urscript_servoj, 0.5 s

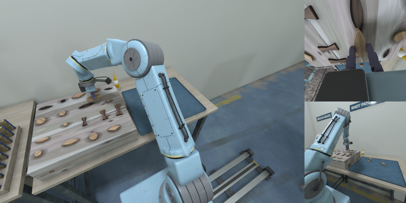R joints 3 40 37 81 -47 79 -77, 602 186 154, 0 0 -100, 100 2 0, 25. Torso joints 398. Base. Camera 12 148 628, 63 -32 -71, -45 -89 0
servoj([0.0499, 0.6965, 0.6435, 1.4213, -0.8186, 1.3779, -1.3364])
rq_move(168)
set_torso([0.398])
set_base([0.000, 0.000, 0.0000])

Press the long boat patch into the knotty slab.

servoj([-0.0686, 0.7474, 0.6241, 1.3228, -0.8448, 1.4298, -1.2957])
rq_move(254)
